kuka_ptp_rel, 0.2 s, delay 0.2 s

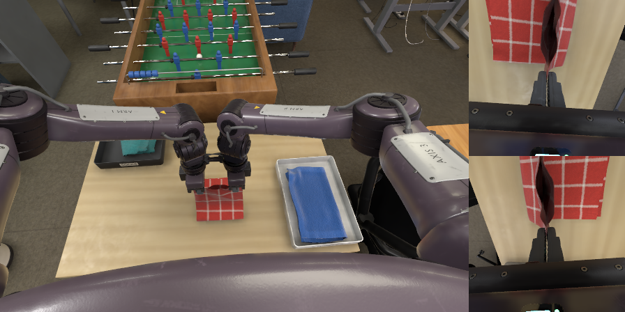R joints 70 13 -101 77 -74 -8 63, 422 -31 137, -15 0 -99, 99 1 -15, 2. L joints 81 19 -116 85 -64 1 67, 423 84 137, -15 1 -99, -99 0 15, 2. Torso joints 877. Base. Camera 128 -4 813, 52 -4 -85, -7 -100 0

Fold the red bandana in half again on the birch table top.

R: PTP_REL {A1 -0.02, A2 -0.10, A3 -0.01, A4 -0.30, A5 0.01, A6 0.11, A7 -0.19}
R: GRIP(0.0)
L: PTP_REL {A1 -0.04, A2 -0.12, A3 -0.02, A4 -0.29, A5 0.00, A6 0.14, A7 -0.14}
L: GRIP(0.1)
